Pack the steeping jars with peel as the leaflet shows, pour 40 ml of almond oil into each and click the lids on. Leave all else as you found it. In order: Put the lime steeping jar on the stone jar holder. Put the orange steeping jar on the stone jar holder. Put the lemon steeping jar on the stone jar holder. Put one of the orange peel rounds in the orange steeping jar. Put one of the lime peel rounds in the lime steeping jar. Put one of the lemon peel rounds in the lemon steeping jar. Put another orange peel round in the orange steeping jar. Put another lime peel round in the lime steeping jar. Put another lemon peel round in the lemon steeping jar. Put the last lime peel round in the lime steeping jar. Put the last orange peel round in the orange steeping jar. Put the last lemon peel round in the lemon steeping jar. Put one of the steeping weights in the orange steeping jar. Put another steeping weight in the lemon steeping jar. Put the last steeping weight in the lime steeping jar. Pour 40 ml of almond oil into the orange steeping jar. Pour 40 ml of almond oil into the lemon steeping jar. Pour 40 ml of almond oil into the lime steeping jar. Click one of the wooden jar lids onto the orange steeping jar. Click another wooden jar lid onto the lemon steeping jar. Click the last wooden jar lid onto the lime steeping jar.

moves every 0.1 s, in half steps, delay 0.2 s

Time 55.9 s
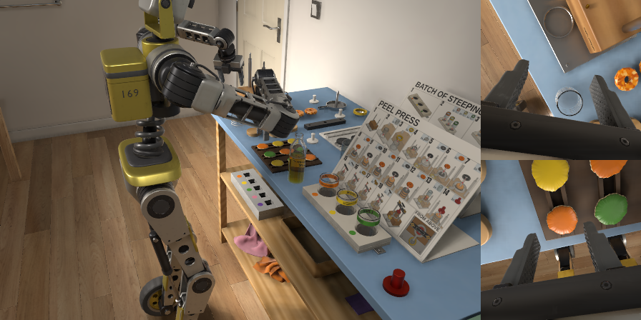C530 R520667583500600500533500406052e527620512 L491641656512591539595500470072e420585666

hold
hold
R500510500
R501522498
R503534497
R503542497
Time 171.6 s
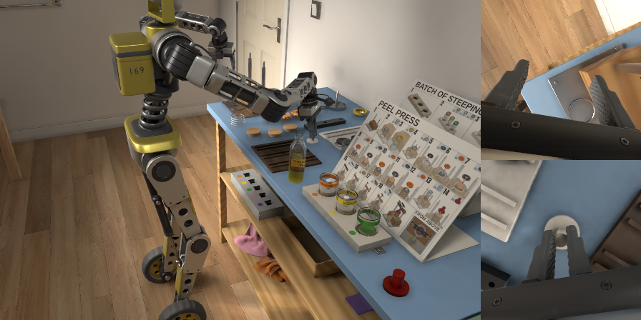C530 R570675600518598490454500411014e525620542 L482641707512591539596500472072e411584716

R501488494
R500470484500502500500
R505450460502504500500
R507440435500506500500
R507434420500508500500
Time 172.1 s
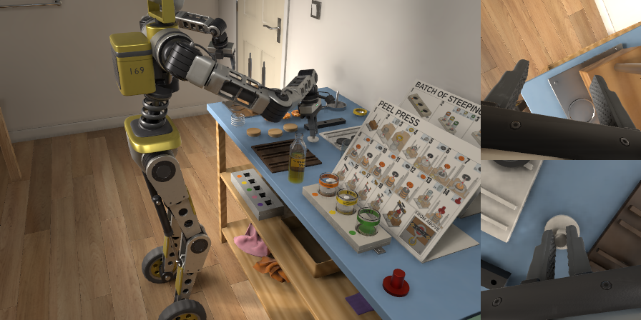C530 R570671597519598490454500411014e526619540 L482641708512591539596500472072e411584716

R508432416500508500500e499480430
R508430414500508500500
R507436412498508500500
R510446405498508500500
R508460399500508502500
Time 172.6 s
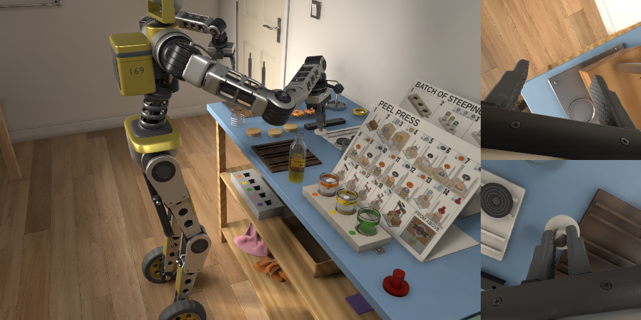C530 R572652574519598490447501415014e526613521 L482641708512591539596500472072e411585716

R509474395500508502500
R511486392500508500500
R511496392500508500500
R509500393500506500500
R508500391498506500500
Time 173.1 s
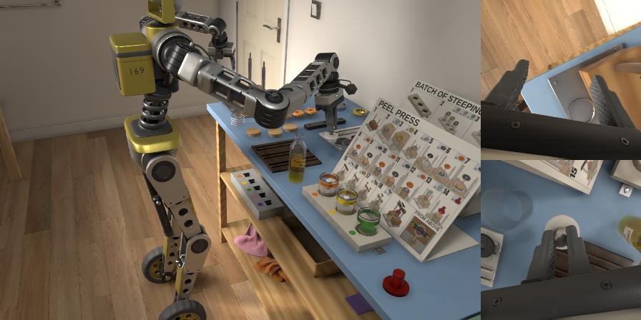C530 R575644543517598488441501420014e518605497 L482641708512591539596500472072e411585716

R510500390498508500500
R510500390500508500500
R510500390500508500500
R508502391500508500500
R508506391500508498500
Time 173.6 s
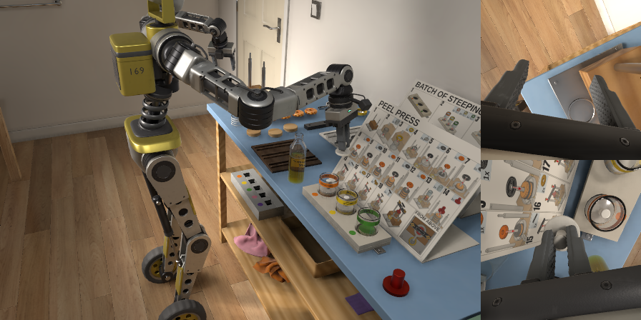C530 R577644515516598487436500423014e509600485 L482641708512591539596500472072e411585716

R511510392500508498500
R511514392500508500500
R509520393498508500500
R509524395498506500500
R508524399500506500500
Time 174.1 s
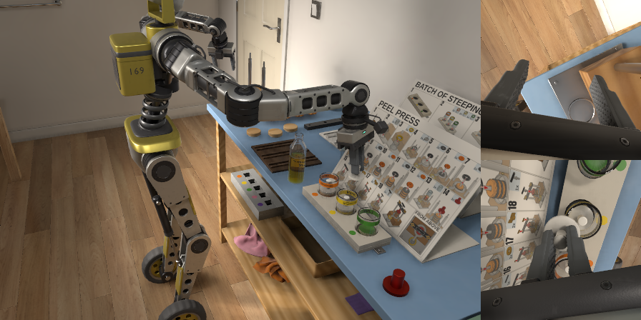C530 R581648482515598486430500429014e501594477 L482641708512591539596500472072e411585716

R508524407500506498500
R507524435498506499500
R504522464
R503514487
hold
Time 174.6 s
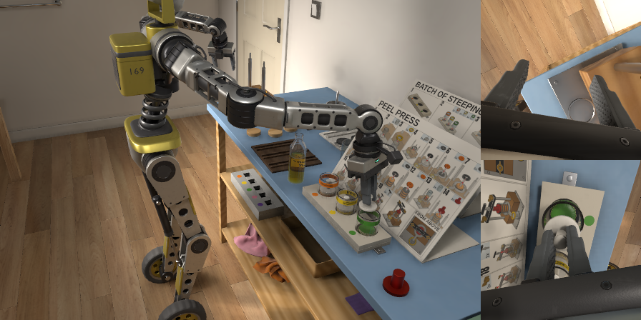C530 R582655461514598485426500432014e503596479 L482641707512591539596500472072e411585716

hold
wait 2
R500502502
R501506504
R501522504
R500536502
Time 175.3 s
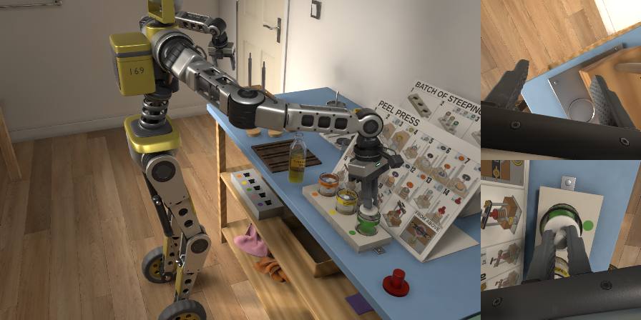C530 R582655461514598484426500432014e503597479 L482641708512591539596500472072e411585716

R500544500
R500546500
R498534500
R499522502
R498512500
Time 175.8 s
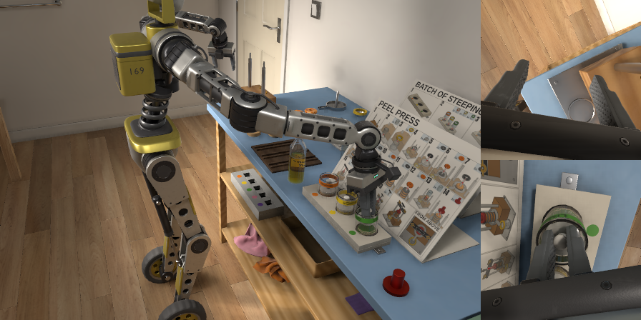C530 R583665461514598484426500432014e504600481 L482641707512591539596500472072e411585716

R499508502
hold
hold
hold
hold
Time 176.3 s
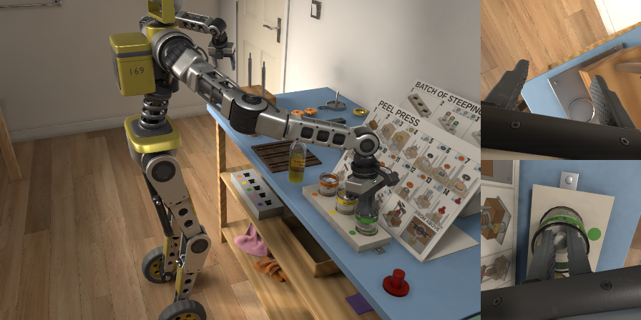C530 R583668461515598484426500432014e504601481 L482641707512591539596500472072e411585716

R499502502502500501510
R499502502502500501507
R500500502
hold
hold
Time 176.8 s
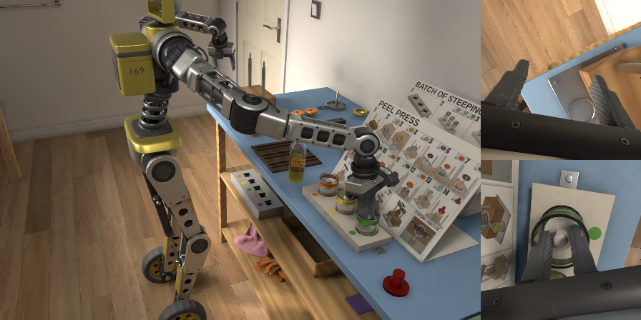C530 R582668461514598485426500432021e505601482 L482641708512591539596500472072e411585716

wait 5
R500498502
hold
hold
R500496500
R500480500
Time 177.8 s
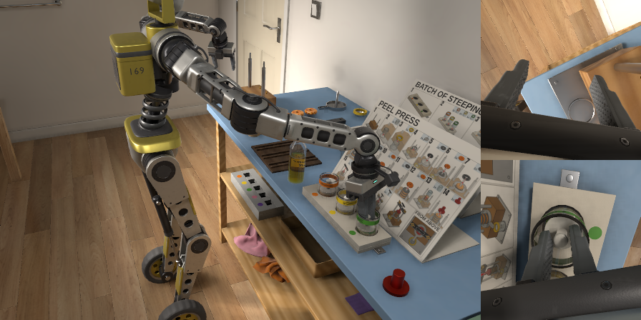C530 R583668461514598485426500432021e505601482 L482641707512591539596500472072e411585716

R500460500
R502432501
R505414503
R513418511502500500500
R521436519508502500522
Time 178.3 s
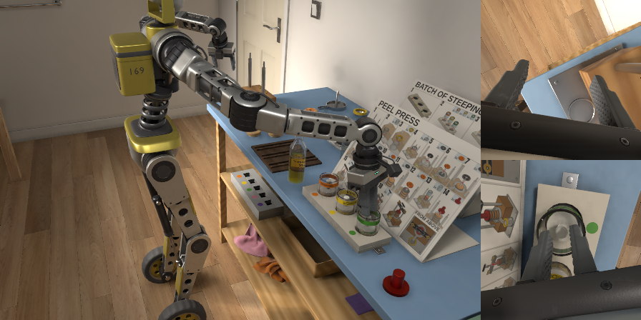C530 R583659461514598485426500432021e504598480 L482641708512591539596500472072e411585716

R528464528527506500500
R529486534543508500539
R523496542549508498500
R516498548549510498521
R500500549549510498500
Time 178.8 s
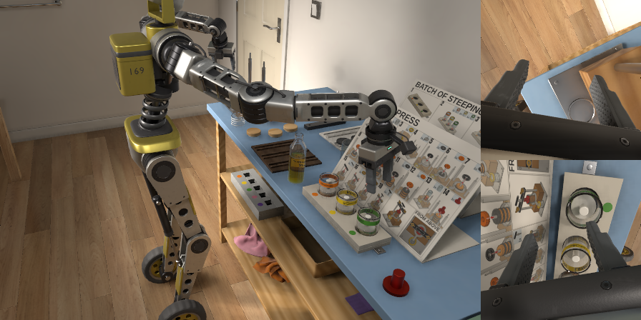C530 R589644467514599503424513437065e512595487 L482641708512591539596500472072e411585716

R484500553549510498500
R468500547545510499500
R459496543541508500500
R457494542539508499500
R458494539537508499500
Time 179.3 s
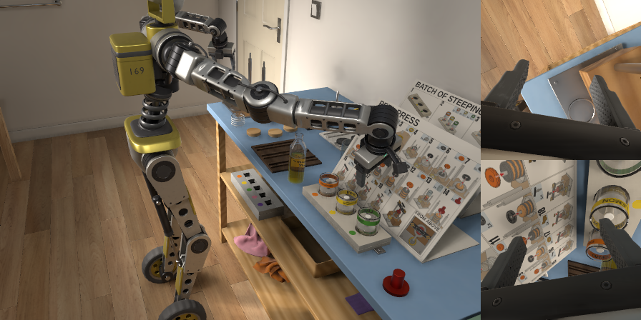C530 R586644483519585549419542459086e508599484 L482641707512591539596500472072e411585716

R461494532533506500500
R464492529531506501500
R471494526527504500500
R478496520520502499500
R481498515516502500500
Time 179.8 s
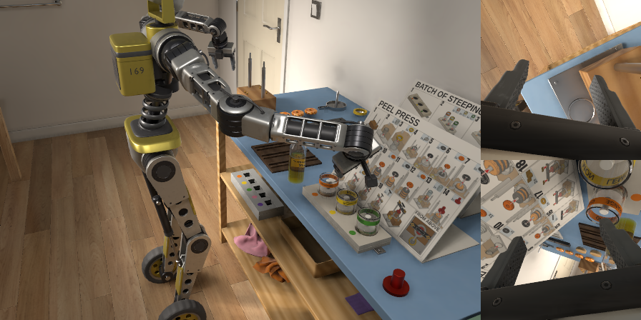C530 R577642491523567570417552478086e496599475 L482641708512591539596500472072e411585716

R481498515515502501500
R481496515516504500500
R483496514516504500500e487478491
R484500518515504501500e485498491
R484502518513506501500e475508490
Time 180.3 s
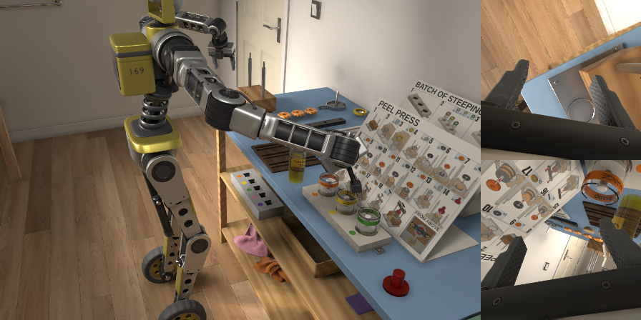C530 R571641496526553581417555490086e490592471 L482641708512591539596500472072e411584716

R482500513513508503500e465514490
R482496511513510503500e458524490
R482496511511510501500e459534492
R484498512511510501500e462534495
R483498514513510501500
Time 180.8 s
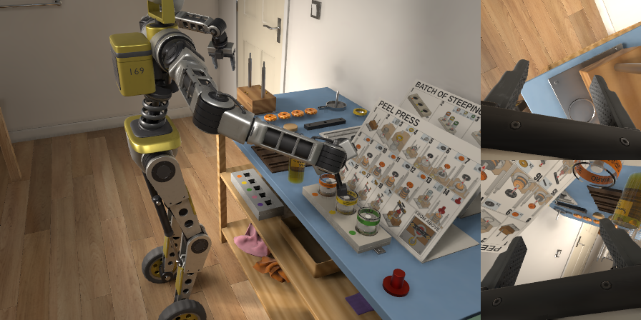C530 R566641500531543585416554503086e480598468 L482641708512591539596500472072e411585716

R471500524519520503500
R457496535527534508500e396566505
R449494537531540509500e379578519
R451492537533540508500e384568531
R452494539533540508500e390554539
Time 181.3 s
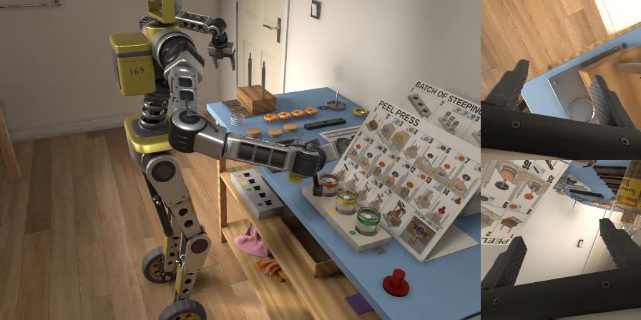C530 R559640506545531584417549526086e464608468 L482641708512591539596500472072e411584716

R450496539533540508500e393548551
R449496537533540508500e396538556
R449496535533538508500
R449498535533538508500
R448498533531540509500
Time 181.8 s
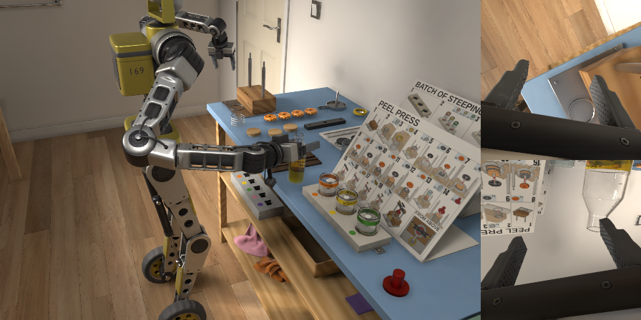C530 R546639516574512566433527569086e433623480 L482641708512591539596500472072e411585716

R455498527526534506500
R466498521520526505500
R482500513511514503500
hold
hold
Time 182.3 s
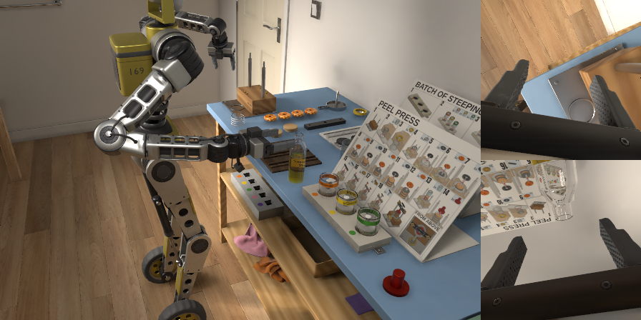C530 R532638525592504539461501592086e410625499 L482641708512591539596500472072e411585716

R500500500
hold
R502508501
R510522506
R519540510
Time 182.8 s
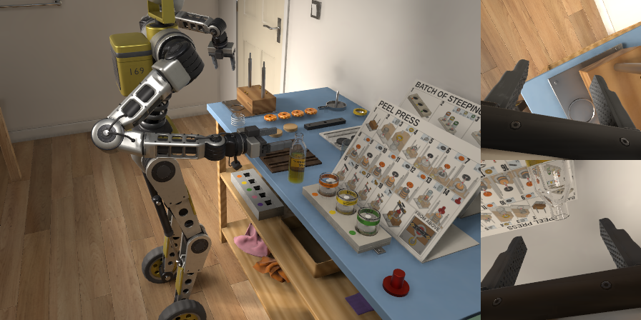C530 R532638525592503539461500592086e410625499 L482641708512591539596500472072e411585716

R528556514
R532562515
R535558516
R537546516
R537532516
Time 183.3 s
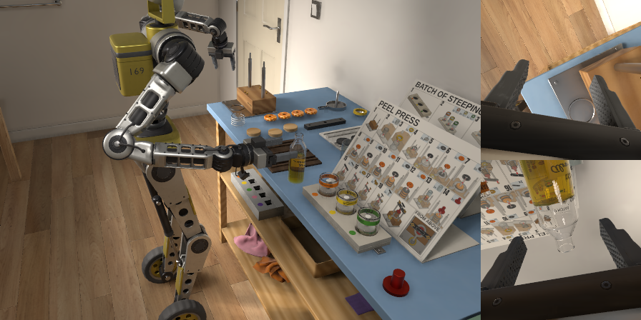C530 R539651528592503539461500592086e419638504 L482641708512591539596500472072e411585716

R537520516
R534514514
R525508510
R512504505
hold
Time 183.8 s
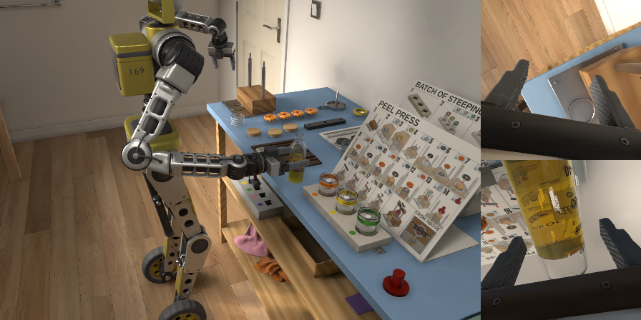C530 R548658532592503539461500592086e427643505 L482641708512591539596500472072e411585716

hold
R500498500500500500460
R500500500502500500460
R500500500502500500462
hold
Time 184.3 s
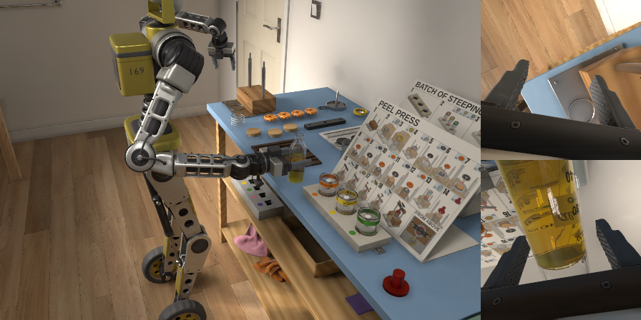C530 R550659533592503539461500592062e429644504 L482641708512591539596500472072e411585716

hold
hold
hold
hold
hold
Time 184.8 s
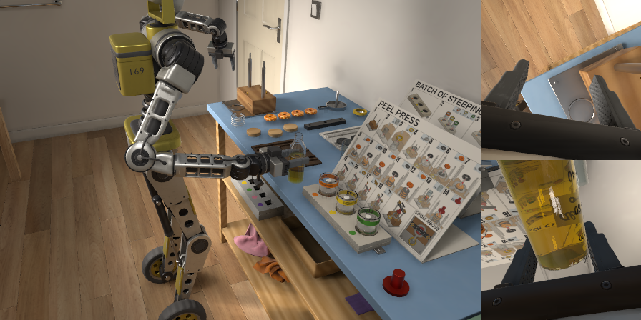C530 R550659533592503539461500592051e428644505 L482641708512591539596500472072e411585716

hold
R500502498
hold
hold
R501488494498502500500
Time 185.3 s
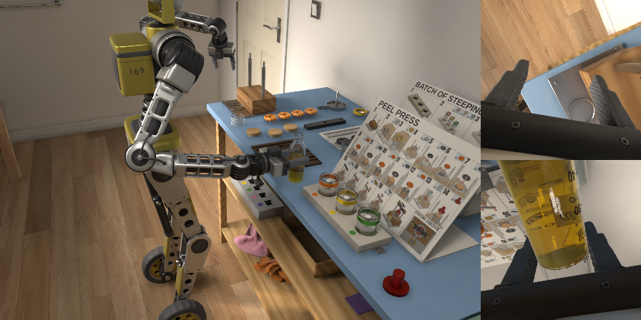C530 R550659533592503539461500592051e428644505 L482641708512591539596500472072e411585716

R503472487494506501500
R506458476485514499500
R509458463479520499500
R510462456477524499500
R511468454477524499500
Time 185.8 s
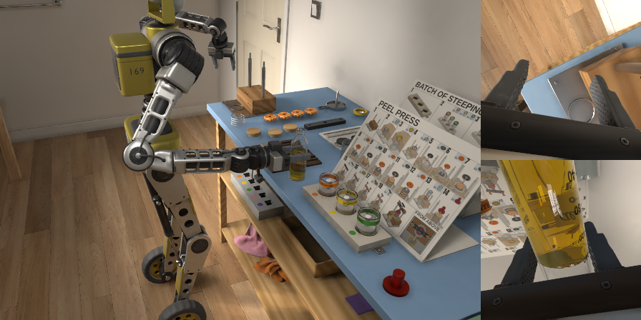C530 R551652527595507529470509595051e429638496 L482641708512591539596500472072e411585716

R510476450477524499500e512472466
R511482444477524499500e511480477
R514488439477526499500e514486480
R515492435475526500500e515490484
R513498437475524500500e513498493
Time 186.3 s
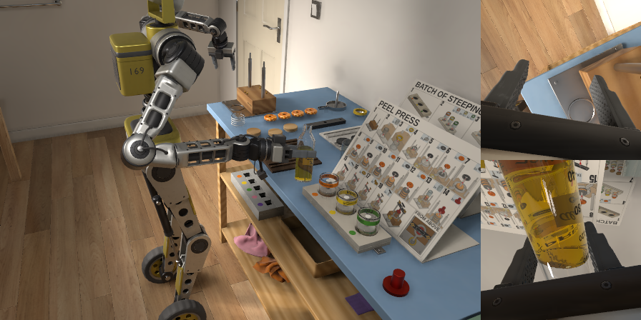C530 R554646514599510507491528596051e432631487 L482641708512591539596500472072e411585716

R510504440477524499500e512506499
R510510442477524497500e514514505
R511514444475524500500e515520511
R509520446475526500500e514524517
R507524447477524499500e515528521
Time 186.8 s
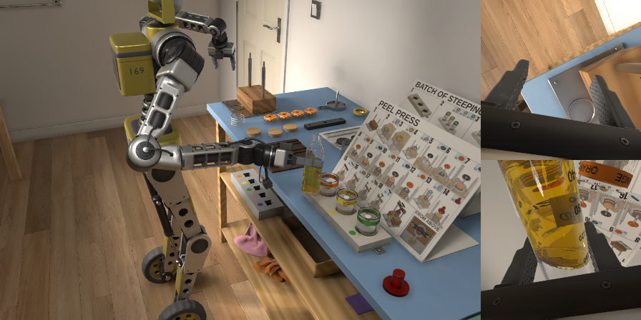C530 R558648495597508478515552584051e436633486 L482641707512591539596500472072e411585716

R507524453482520500500e515526521
R505524464482516502500e514522515
R502518481477510506500e512510505
R498514492473504509500e507498494
R498510499472500511500
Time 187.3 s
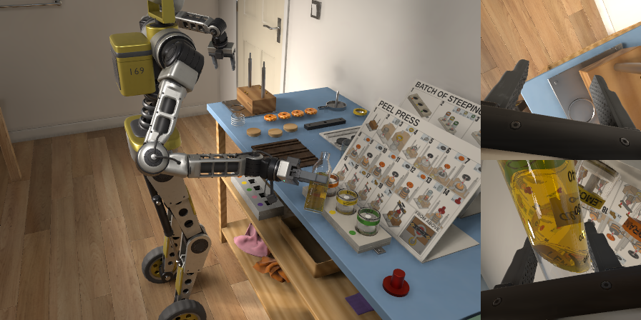C530 R560654484592503461528566570051e440638490 L482641707512591539596500472072e411585716

R500508500470500513500
R500508498470500513500
R500508500470498512500
R500510500470500512500
R500512498472500511500
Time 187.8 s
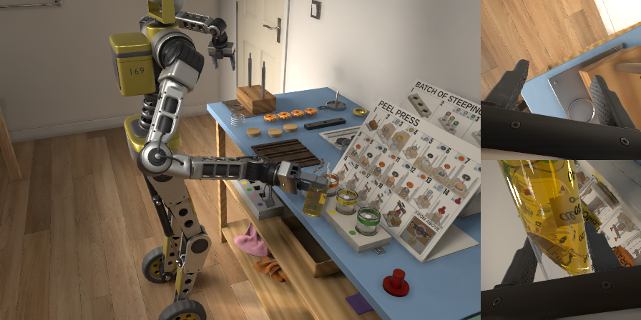C530 R559657484592502460519585548051e442637488 L482641707512591539596500472072e411585716

R500506498483500506500
hold
hold
hold
hold
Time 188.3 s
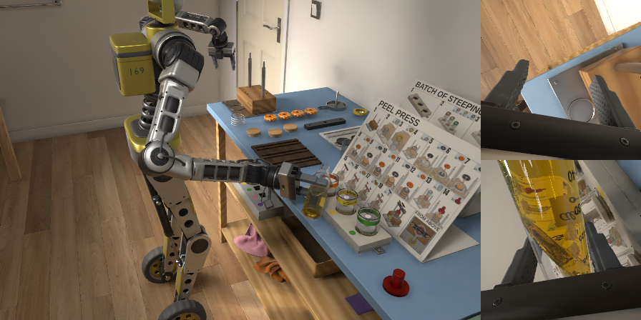C530 R559659484591501459514593534051e443636486 L482641707512591539596500472072e411585716

hold
hold
hold
hold
hold
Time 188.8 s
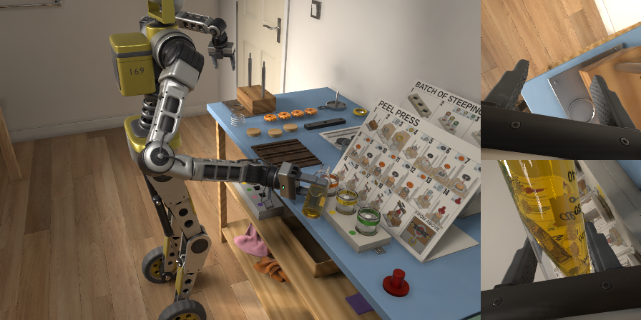C530 R559659484591501459514593534051e443636486 L482641707512591539596500472072e411585716

R498500500487500505500
R498500500478500510500
R500498500474498511500
R500494498474498511500
R500492498478500510500
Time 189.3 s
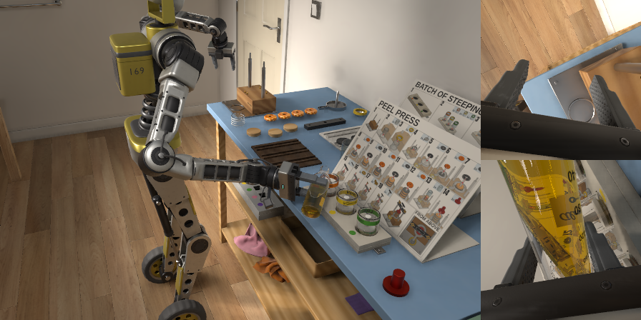C530 R559659484592501460509597521051e444635485 L482641707512591539596500472072e411585716

R500494500483500506500
R500494502489500505500
R500494500493500504500
R500494500494500501500
hold
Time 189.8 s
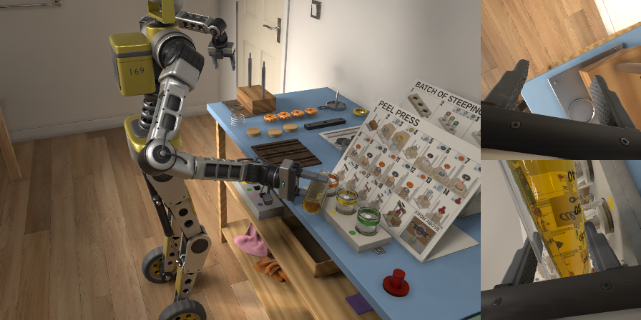C530 R559658484592501460502600508051e445633483 L482641707512591539596500472072e411585716

R500498500
R500498500498500500500
R500496500
R500496500498500500500
R500498500496500501500
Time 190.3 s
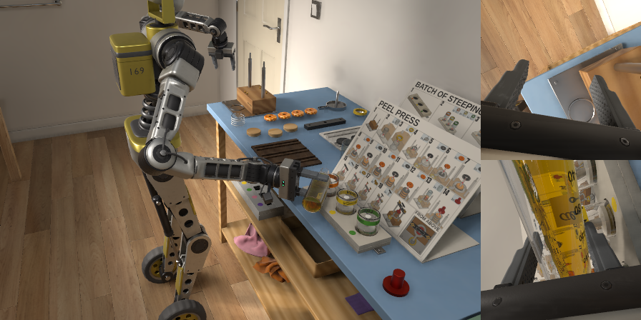C530 R559657484592500460502600505051e445632483 L482641707512591539596500472072e411585716

R500498500
R500498500498500500500
hold
R498498500498500500500
R498496500
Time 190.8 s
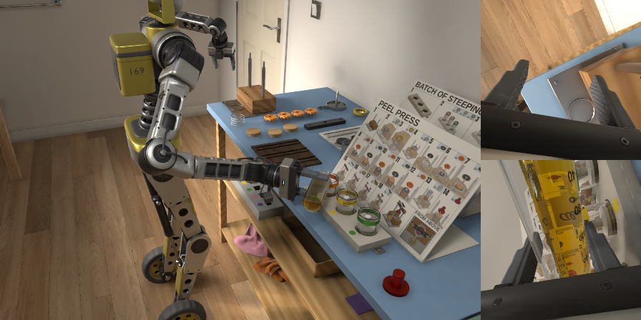C530 R559657483592500460501600503051e445632482 L482641707512591539596500472072e411585716

R500496502496500501500
hold
R500498500499500502500
R500498500499500502500
R500496500498500500500
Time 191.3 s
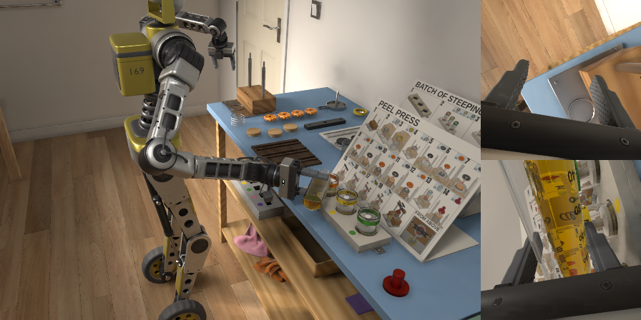C530 R559656484592500460500600501051e445632482 L482641707512591539596500472072e411585716

R500498500
R500506500509500496500
R500514500520500491500
R498512500528500489500
R498508500530500488500
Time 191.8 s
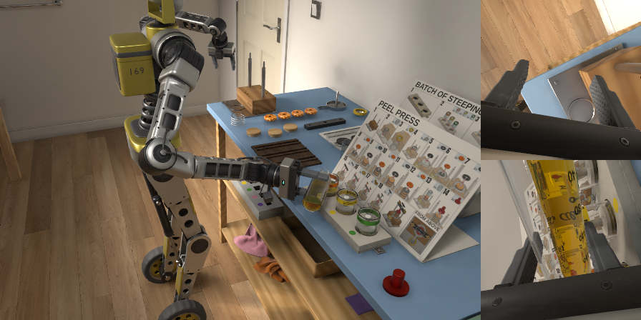C530 R559657484592501460502600506051e445632482 L482641707512591539596500472072e411585716

R500504502524500490500
R500502500517502492500
R500500500
R500498500502500500500
R504496491
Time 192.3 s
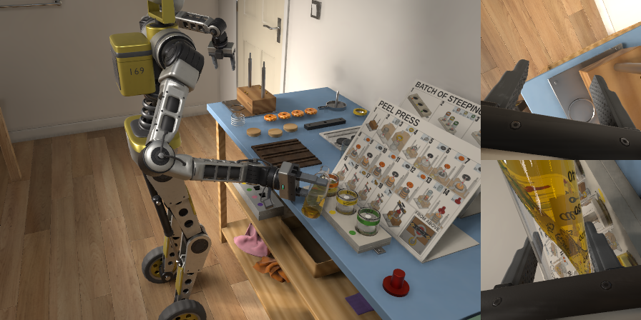C530 R559659484591501459511596527051e444635486 L482641707512591539596500472072e411585716

R507492480
R512492466
R517494453
R520496448
R520498448
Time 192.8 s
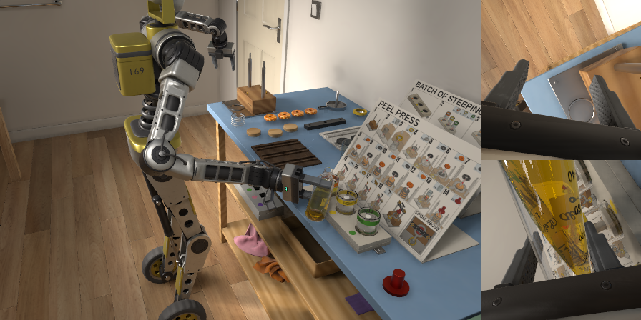C530 R562658478592501460511595528051e445634484 L482641708512591539596500472072e411585716

R519500450
R519502450
R515506461
R510504475
R503502489
